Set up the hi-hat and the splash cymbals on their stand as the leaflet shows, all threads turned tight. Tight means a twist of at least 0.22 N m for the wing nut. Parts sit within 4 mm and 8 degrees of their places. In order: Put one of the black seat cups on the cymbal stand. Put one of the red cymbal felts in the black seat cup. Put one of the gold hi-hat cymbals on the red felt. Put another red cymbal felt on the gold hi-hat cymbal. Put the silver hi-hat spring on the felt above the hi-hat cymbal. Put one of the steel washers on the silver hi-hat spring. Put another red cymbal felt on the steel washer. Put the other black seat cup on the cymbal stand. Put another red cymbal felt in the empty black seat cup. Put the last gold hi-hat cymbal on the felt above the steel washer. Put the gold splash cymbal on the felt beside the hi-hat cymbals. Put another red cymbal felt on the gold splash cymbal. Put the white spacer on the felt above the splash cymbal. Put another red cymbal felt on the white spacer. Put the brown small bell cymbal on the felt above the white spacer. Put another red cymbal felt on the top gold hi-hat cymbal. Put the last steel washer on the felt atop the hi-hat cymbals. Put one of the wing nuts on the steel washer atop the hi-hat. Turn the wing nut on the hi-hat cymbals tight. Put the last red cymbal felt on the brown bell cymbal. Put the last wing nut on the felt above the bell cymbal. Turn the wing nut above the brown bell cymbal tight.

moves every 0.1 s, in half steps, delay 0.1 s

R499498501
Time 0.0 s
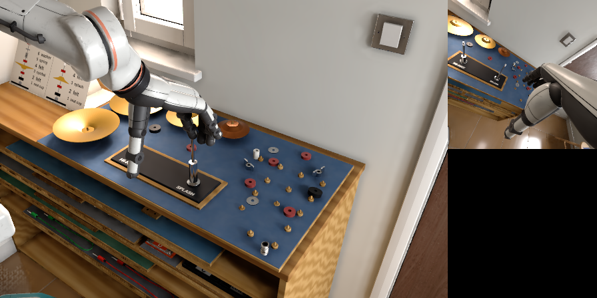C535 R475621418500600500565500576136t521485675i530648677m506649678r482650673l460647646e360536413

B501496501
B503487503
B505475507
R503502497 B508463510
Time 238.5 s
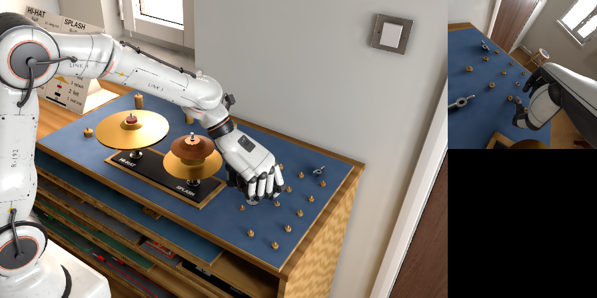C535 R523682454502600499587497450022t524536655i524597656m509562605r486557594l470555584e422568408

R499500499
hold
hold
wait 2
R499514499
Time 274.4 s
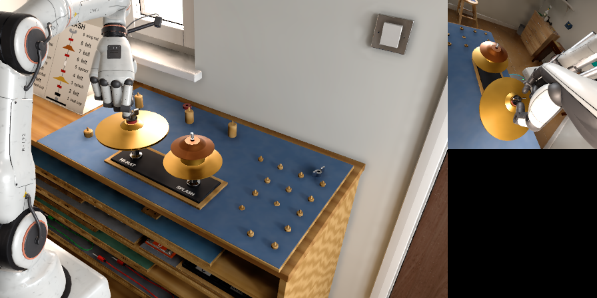C535 R439646497500600503510503401016t524540655i524593656m509561603r486558592l469556583e409572427

R500500500489438497500r500500501
R499500499494428497500
R499498499499428499500
R500496497501428499500
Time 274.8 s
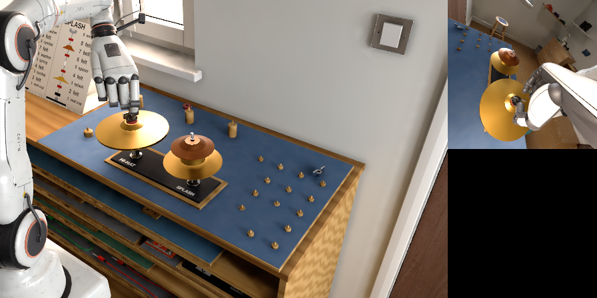C535 R439646497501600498549497413016t524540655i524593656m509561605r486558593l470556584e405570423

R501498499501428499500
R500498497501428499500
R500496497501430499500
R501496499503430500500
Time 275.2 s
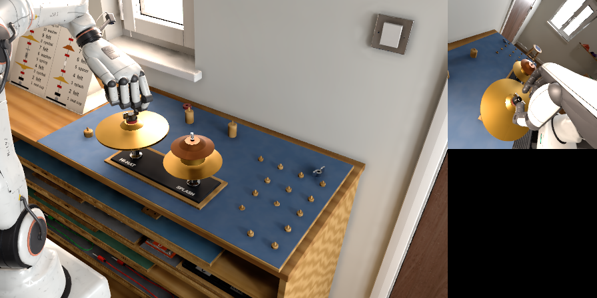C535 R440646497502600498587497451016t524540655i524593656m509561605r486558593l470556584e402566408

R501498499503430500500
R500498497503428500500
R500498497503428500500
R503496497503428500500
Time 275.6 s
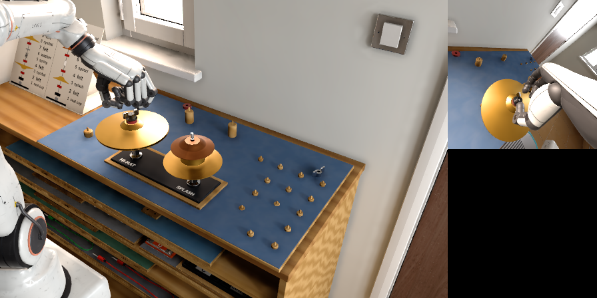C535 R440645497503600499600497503016t524540655i524593656m509561605r486558593l470556584e401564390

R503496497503428500500
R503498497503430500500
R503498497504432501500
R503498497504440501500
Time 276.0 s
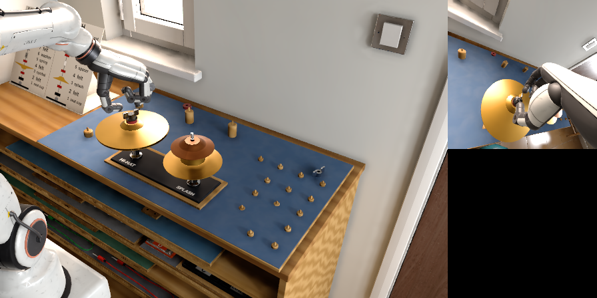C535 R440646497503600500583498555016t524540655i524593656m509561605r486558593l470556584e398565374

R503496497504448501500
R503496500503452500500
R504498499503456500500
R504498499504460501500
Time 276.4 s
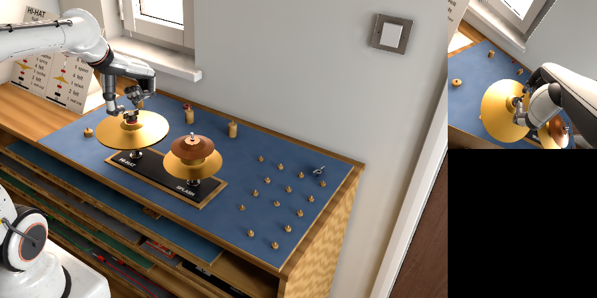C535 R440645497502600501553498585016t524540655i524593656m509561605r486558593l470556584e394567369

R504498499503460503500
R503498500501458501500
R503500500501456501500
R503500500501460501500
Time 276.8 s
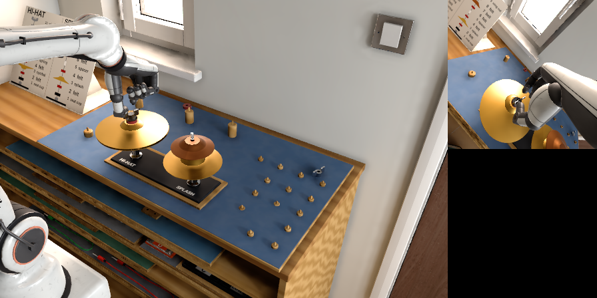C535 R440645497501600502524497597016t524540655i524593656m509561605r486558593l470556584e391566371

R503508500501474501500
R503520500
R501524499
R501522499501502501500
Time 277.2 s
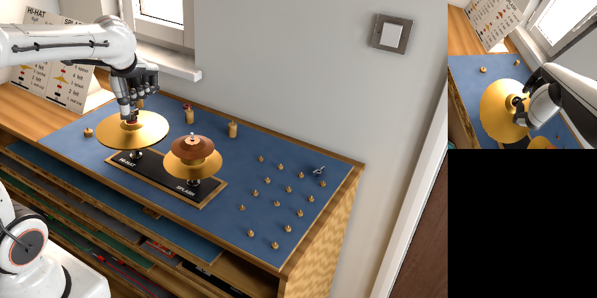C535 R441648498501600503503497600016t524540655i524593656m509561605r486558593l470556584e392566376

R500514500
R501508499
hold
hold
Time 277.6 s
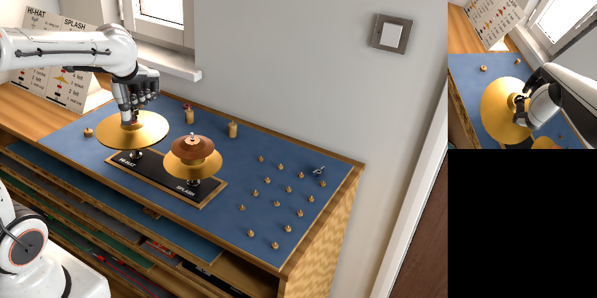C535 R441651498500600503504497600016t524540655i524593656m509561605r486558593l470556584e392565376

hold
R500498500500512500500t500505500i500495500
R500500500500524500500
R500500497500532500500
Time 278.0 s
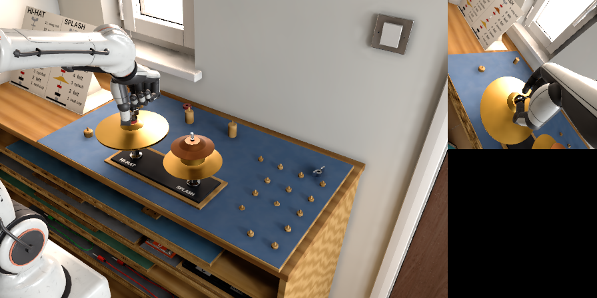C535 R441651498500600503510497599013t525542655i524591656m509561605r486558593l470556584e392566376

R500500497500536500500t500502500i500497500
R499498499500538500500
R499498499500538500500t500498499
R499498499499538499500t502502498i501496498m500501498r500500498l500500498
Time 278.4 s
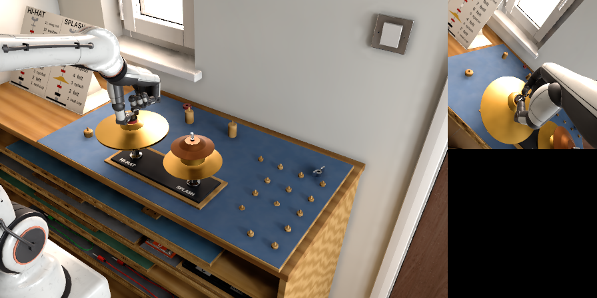C535 R441651497500600503537497593009t523544655i525588657m509561605r486558593l470556584e392566371

R499500499499540499500t503507497i502493497m500499495r500500496l501500496
R499500499499546499500i501493497m500500495
R499500496499550499500t505508498m500500495r500500496l501501496
R499500496499552499500t507507498m500500495r500500496l501501496
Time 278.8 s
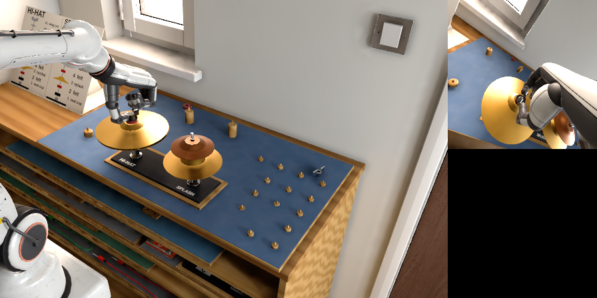C535 R441651497501600502564497577011t517543655i526588657m509561600r486557590l470556581e395567370

R501500496500558500500m500500496r499500496
R500500494500560500500i500493497m500500496r499501496l500501497
R500500494499562499500m500500496r499501496l500500497
R500500492497564500500m500500496r500501496l500501497
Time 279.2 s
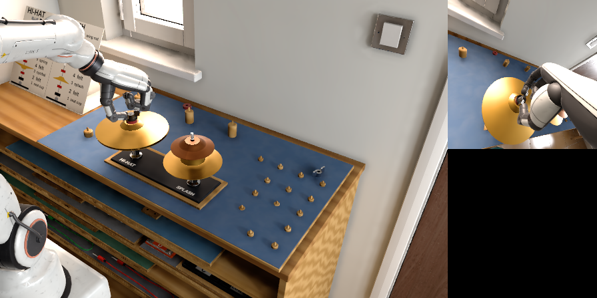C535 R441651498502600503589497546011t514543654i526588657m509562595r486558585l470558576e399565375

R500500492497564500500m500501496r500501496l500501497
R500500492497552500500
R499500490499536501500m500502498r500502498l500501498
R499500490499528501500m500502498
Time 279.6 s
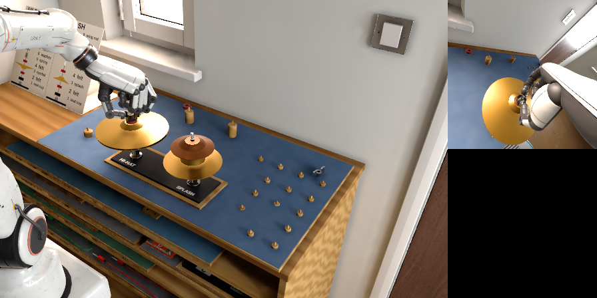C535 R441651498504600501599496511011t512543654i527588657m509562590r486559581l469559573e401564387

R499500490499526501500
R497500489499526501500t513506499i499494498r499502499
R497500489499528501500
R497500489499528501500
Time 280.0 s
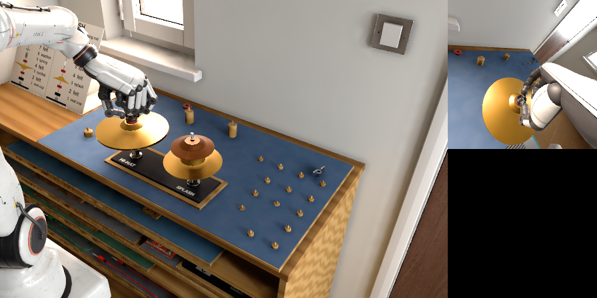C535 R441651498504600501600497497012t510543654i527587657m509564589r486561579l469559572e401564391

R497500489499530501500i499495498
R500498497500496500500m500500501
Ri498496498l500500501
Rr500500501
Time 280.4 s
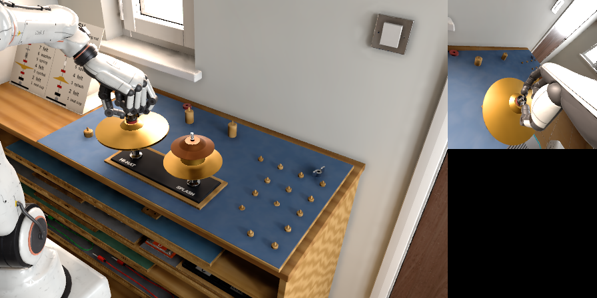C535 R441651498504600501600496498012t510543654i527587657m509564589r485561579l469559572e401564393

hold
hold
R499498496500486500500t511506498i500497498m500499501
R499498496500464500500t510504499i499500499m500498505r500498503l501499502
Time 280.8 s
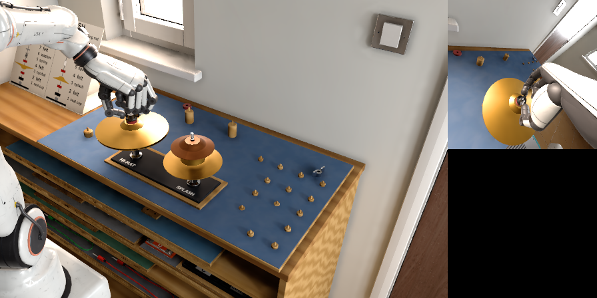C535 R441651498504600502600496500012t510543654i526587657m509564590r486561580l468559573e401564392

R500496494500450500500t508498500i498505499m500497511r500498505l502496505
R500494497500444500500t506495501i498508500m500499509r500498507l501498506
R501488499503454500500t506494501i498508500m499500509r500499506l501499505
R501482499503470500500t507495501m499501507r500500503l500500503
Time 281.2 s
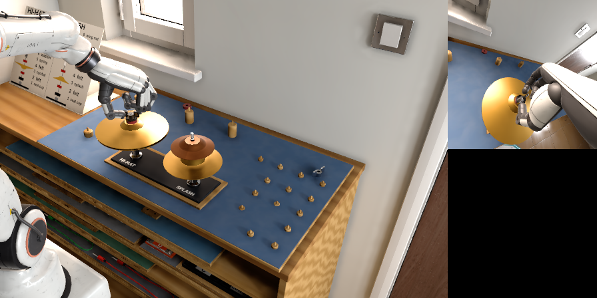C535 R441651498503600502592497538016t519540655i524593656m509562600r486559586l469556578e400564380

R500472497500486500500t505498500i500501500r500500503l500500502
R501466501t502500499m500500502r500500503l500500502
R510474524501504501500l501500502
R519490551503510503500r500500503l501500502
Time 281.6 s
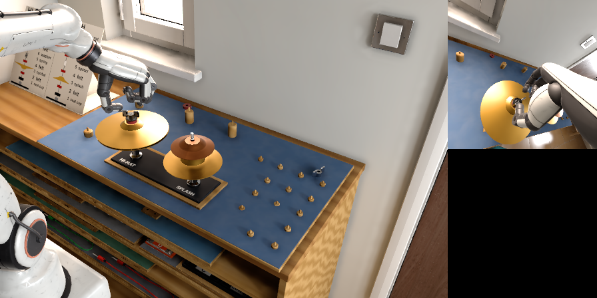C535 R441644498502600503588497547021t524537655i524596657m509562605r486558591l469556581e399565375

R527506574504518501500r500499502l501500502
R533512588507526501500r500499502
R533520591508530503500l500499502
R531524587510532502500
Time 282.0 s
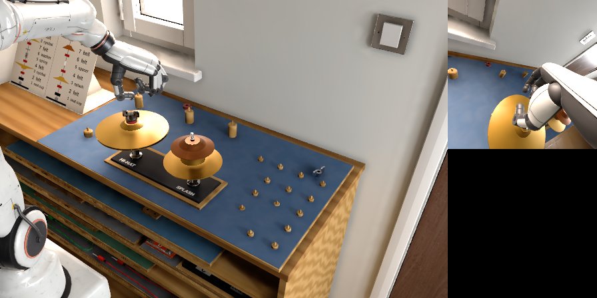C535 R447646516501600506595497533020t524537654i524596657m509562605r486558593l470556584e401564392

R529530581511534500500
R527532577511534500500l501500500
R529536572511534500500
R529538570511534500500
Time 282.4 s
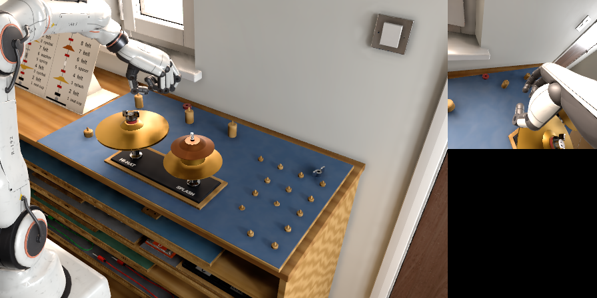C535 R453653534502599512600497507020t524537654i524596657m509562605r486557593l470555585e405568416

R527540568511532497500
R527542565511532497500
R530546568511534497500
R530546568511534497500
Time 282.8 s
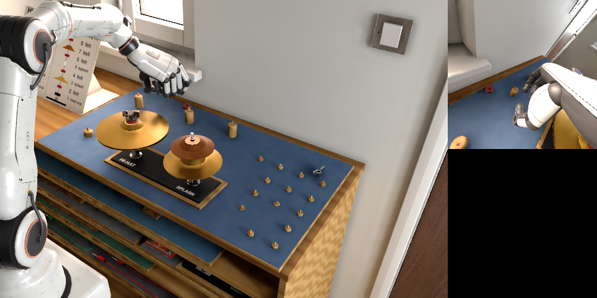C535 R460662550506598518598497481020t524537654i524596657m509562605r486557593l470555585e408577436

R530548568510532496500
R532548567510528496500
R532550561509526497500
R530552554509522497500
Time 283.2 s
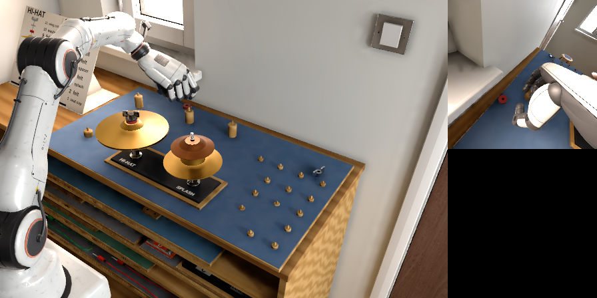C535 R467673565513597522591497458020t524537654i524596657m509562605r486557593l470555585e411595457

R522544540506514497500
R514530523
R506516509504500499500
R503506503
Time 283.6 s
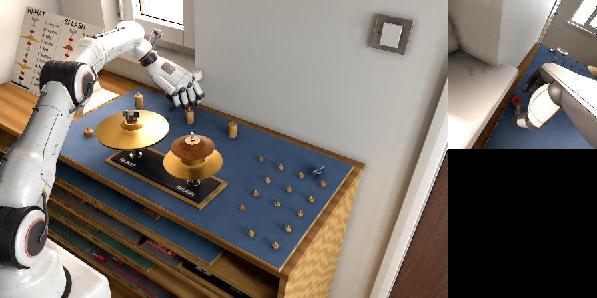C535 R471682573517596523586497450020t524537654i524596657m509562605r486557593l470555585e413612469

hold
R500498500500500500500
hold
hold
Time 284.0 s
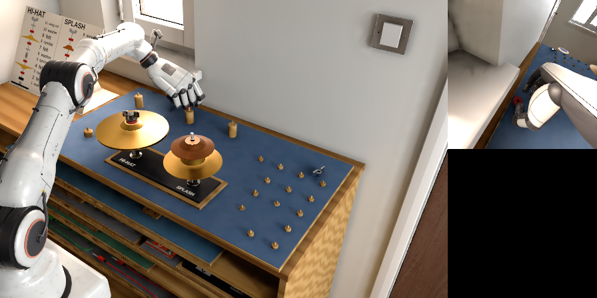C535 R471683574517596524586497450020t524537654i524596657m509562605r486557593l470555585e413613469

hold
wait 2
R501496496
hold
hold
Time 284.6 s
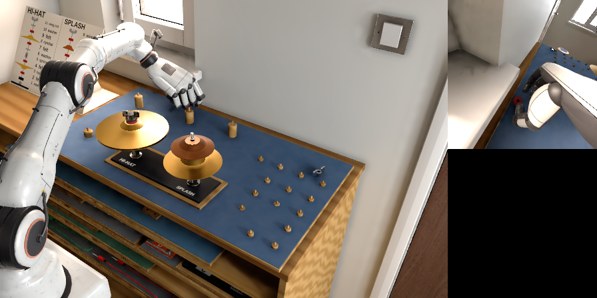C535 R471683573517596524586497450020t524537654i524596657m509562605r486557593l470555585e413613469

hold
R501510501
R504520504
R506526506
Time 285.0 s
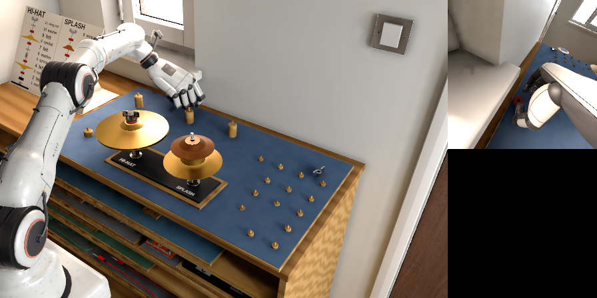C535 R471684574517596524586497450020t524537654i524596657m509562605r486557593l470555585e414613469

R506522503
R503514500
hold
Rt500500501
hold
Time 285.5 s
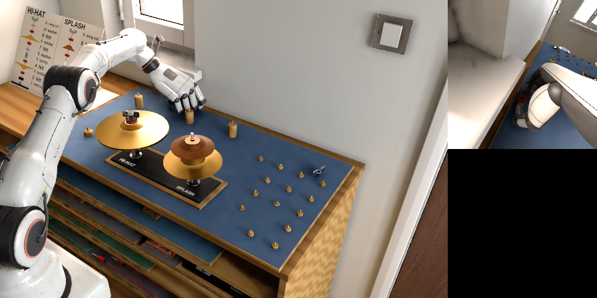C535 R472688575517596524586498450020t524538654i524596657m509562605r486557593l470555585e414617470

Rt500502501i500497500
Rt501504501i501495500
hold
Ri501495500
Rt500503500i500495500
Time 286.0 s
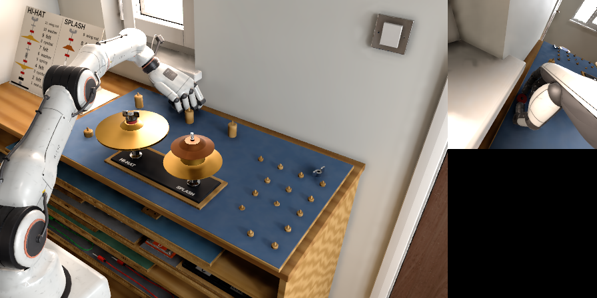C535 R472688575517596524586498450015t524540654i525591657m509562605r486557593l470555585e414616470

Ri500495500
Rt500503500i500495500
Rt500499500i500499499
Rt500501499i500498498m500500499r500500499l500500499
Rt500503499i500497498m500500495r500500496l501500496
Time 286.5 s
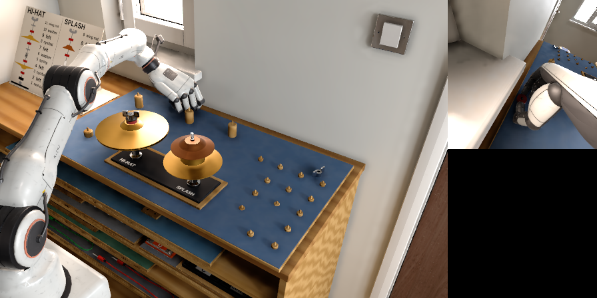C535 R472688575517596524586498450012t525541654i525587657m509562605r486557593l470555585e414617470

hold
R501494496t500504500i500497500m500500495r500500496l501501496
R503484494m500500496r500500496l501501496
R509458489501496499500i500497499m500500496r500500496
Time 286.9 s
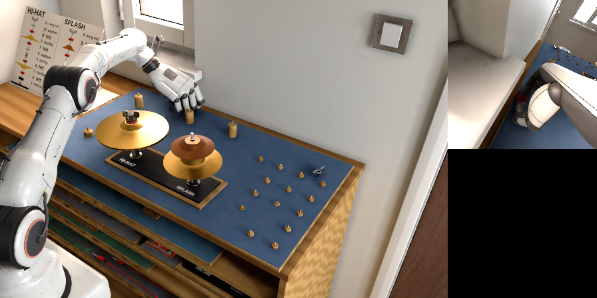C535 R472688575517596524586497450011t525542654i525586656m509562600r486557589l470556581e414617470

R516432476500490500500m500500496r500501496l500501497
R527420459500482500500m500501498
R536426448500474500500i500498499r499502499l500501500
R540426438500470500500i500497499
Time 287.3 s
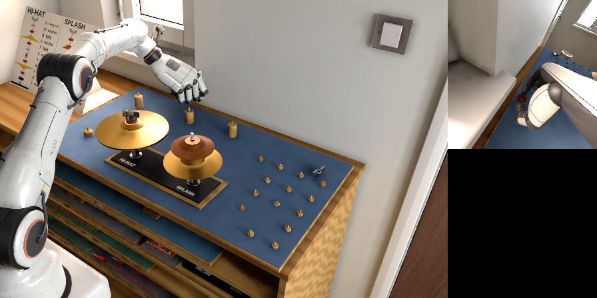C535 R476676571515596525590497456011t524542655i525586656m509562595r486558585l470557577e415604463

R545426431500468500500t500504499
R543428427500466500500i500496499m500500499r500501498l500500499
R542432426500464500500t500505499m500500498l500500498
R538434424500464500500i501496499m500500497r500501497
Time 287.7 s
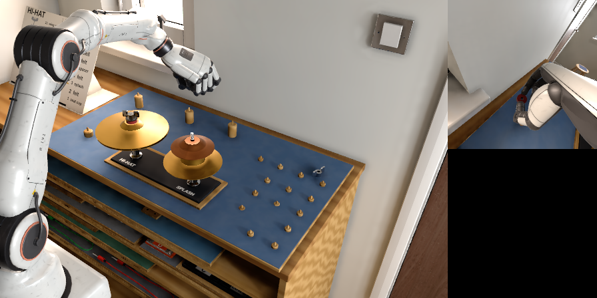C535 R485661557509595528598497480010t524542655i525586656m509563595r486559585l469558577e417583443

R533436423500464500500l501501498
R526440421500464500500
R521444421499466501500
R512448421499466501500
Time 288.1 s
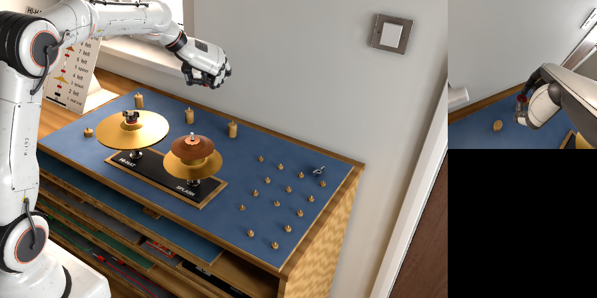C535 R491647541500595530600497509010t524543655i526585657m509563592r486560582l469559574e416571421

R505450417500464500500
R495458412500464500500
R487468409500464500500
R480480411499464501500
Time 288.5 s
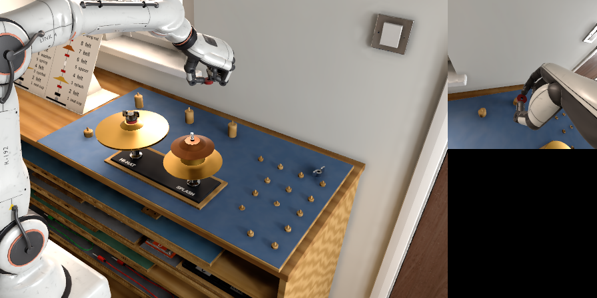C535 R492637523492596528593497535010t524543655i526585657m509563592r486560582l470559574e410565403

R476488409499466501500
R476500406499466501500
R476508401499464501500
R481516401497466503500
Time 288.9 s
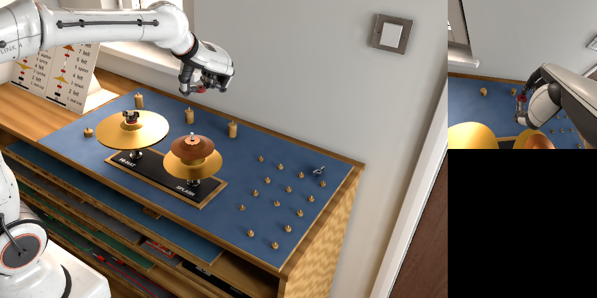C535 R487635503486596526581496559010t524543655i526585657m509563592r486560582l470559574e400564390

R486522399497466503500
R490526401497468503500
R495526407497472503500
R499522428497480503500
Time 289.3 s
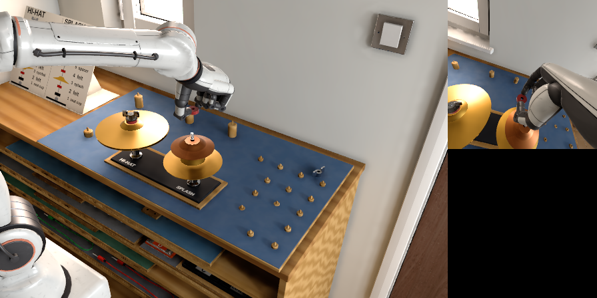C535 R484639481481596521564496577010t524543655i526585657m509563592r486560582l470559574e392564385

R502516451499490504500
R502512470
R500506486497498503500
R500504494t501504498i500497499m500501500
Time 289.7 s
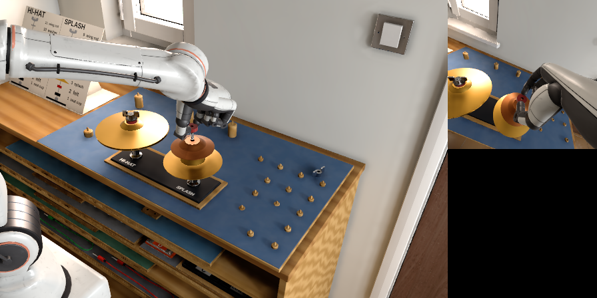C535 R484642469478595520557496582010t524543655i526585657m509563592r486560582l470559574e390565386

Rt501503498i500498499m500500501r500500501l500499501
Rm500500503r500499502l500499502
Rr500499503l501499503
Rm500500503
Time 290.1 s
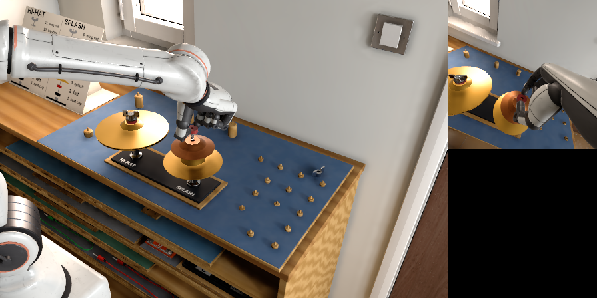C535 R484643468477596519557497582010t525543654i525586657m509563593r486559583l469558575e391565386

hold
hold
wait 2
R499500501
hold
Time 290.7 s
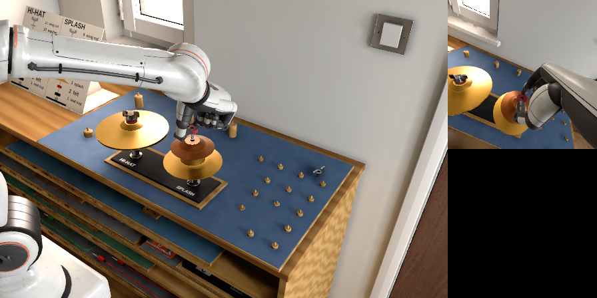C535 R484643468477596519557497582010t525543654i525586657m509563596r486559585l470557577e391565386

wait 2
R500500500
R500502500
R500506500
R500508500
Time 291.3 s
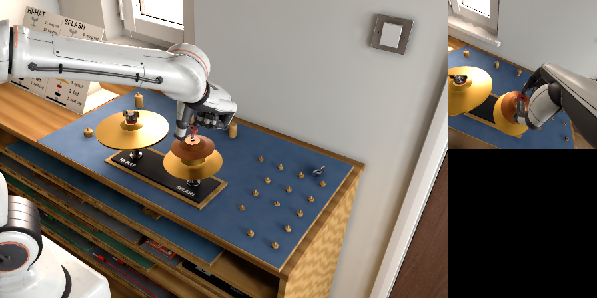C535 R484643468477596519557497582010t525543654i525586657m509563596r486559585l470557577e391565386

R500508500
R500508500
R499510499
R499510499
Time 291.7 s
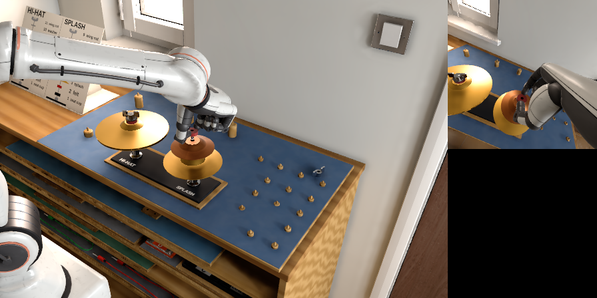C535 R484645468477596519557497582010t525543654i525586657m509563596r486559585l470557577e392564386

R499508499
R500508500
R500510500
R500510500
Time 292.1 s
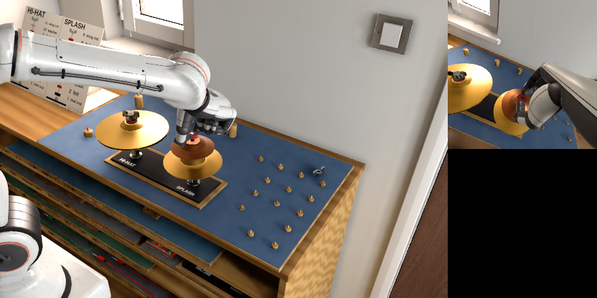C535 R484647468477595519557497582010t525543654i525586657m509563596r486559585l470557577e392564386

R499508499
R499508499
R500506500t500502500i501496499r500500501
hold
